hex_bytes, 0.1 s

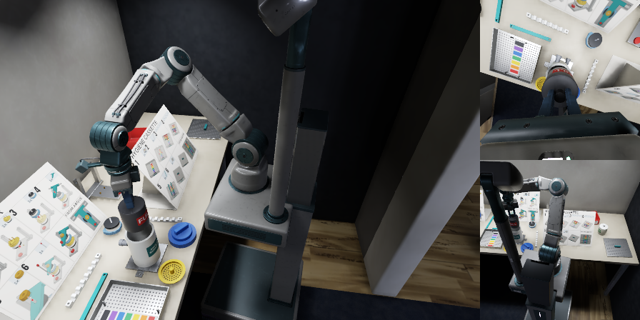R -317 604 588, 0 100 0, -31 0 95, 21. Base. Camera 879, 1 61 80, 100 -1 0

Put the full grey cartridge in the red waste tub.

80C8A570C7F78078F0FFF800800800
